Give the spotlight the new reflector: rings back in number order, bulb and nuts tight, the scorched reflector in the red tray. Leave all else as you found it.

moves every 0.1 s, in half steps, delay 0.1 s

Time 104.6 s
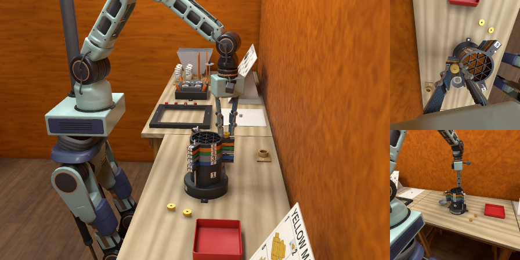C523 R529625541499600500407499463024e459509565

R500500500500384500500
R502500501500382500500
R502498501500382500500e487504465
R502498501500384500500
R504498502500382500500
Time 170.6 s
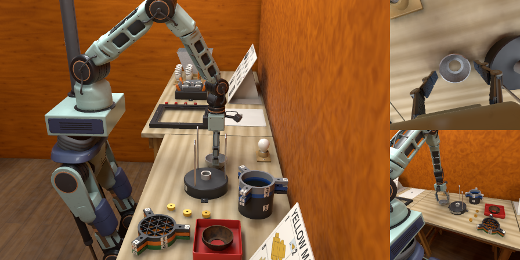C523 R523670583500600499494499400105e479527564

hold
hold
hold
R500500500500500500493
R500500500500500500504
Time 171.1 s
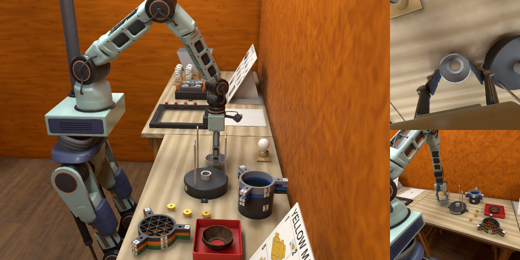C523 R523670583500600499494499400087e479527564

hold
hold
hold
hold
R500486500
R500470500
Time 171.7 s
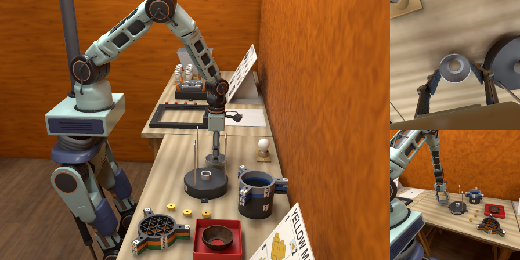C523 R523670583500600500494499400086e479527564

R501446498
R498426499e458462485
R498408495
R497398492
R498394490
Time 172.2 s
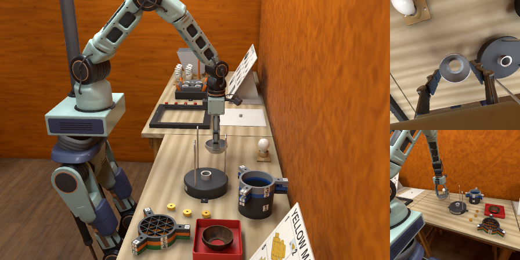C523 R523651582500600499494499400086e469518562

R498396486
R495396478
R494400471
R490402460
R488412450
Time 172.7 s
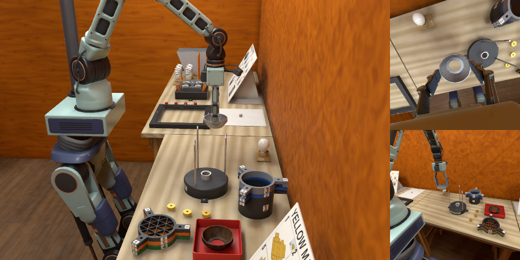C523 R522623577500600500494500400086e451505563

R483426432e451480497
R480446420499502502500e459486489
R477474408
R477502403
R479524413
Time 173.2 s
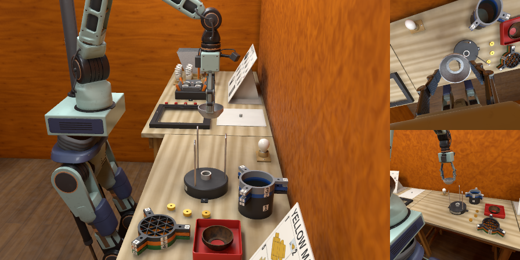C523 R516609556500600500493500400086e438500562

R482536425
R488536450
R494530475
R497540492
R499556497
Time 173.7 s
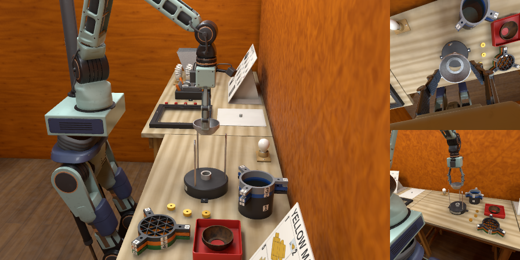C523 R513617542499600500493500400086e438502556

R501570498
R499580502
R499586502e538534467
R502586501
R500582500
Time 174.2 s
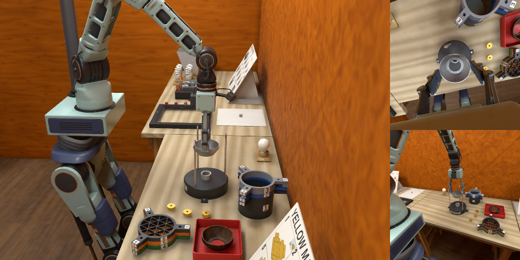C523 R513639542499600500493500400086e447509549

R500574500
R500556500
R500536500
R497516501
hold
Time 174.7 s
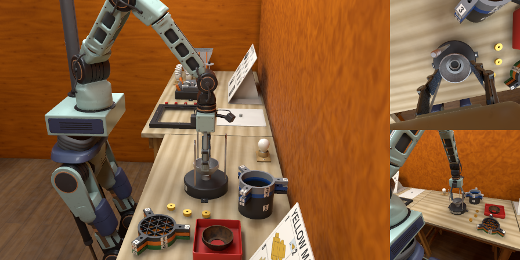C523 R513654542499600500493500400086e456517544

R500498500
hold
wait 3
R500502500
R499506502
R499508502
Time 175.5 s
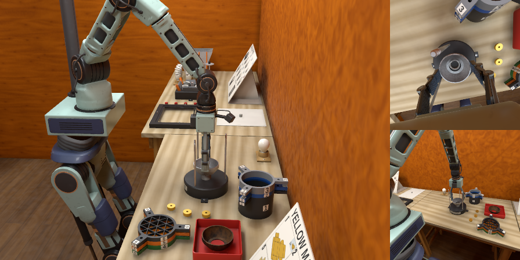C523 R512654542499600499493499400086e456517544

R500510500
R500510500
R500510500
R500510500
R500510500
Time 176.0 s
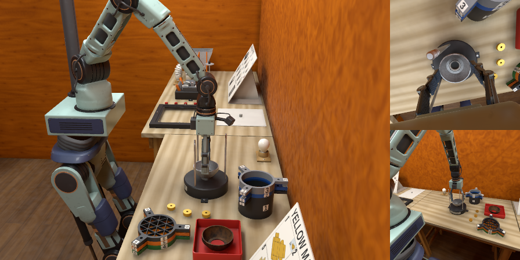C523 R512657542499600500493499400086e458518544

R500510500
R500510500
R500510500
R500508500
R500508500
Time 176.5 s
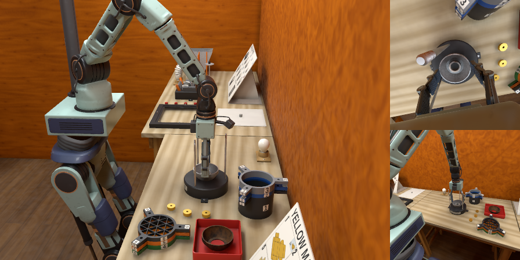C523 R512660542499600500493499400086e459520543

R500508500
R500500500
hold
hold
hold
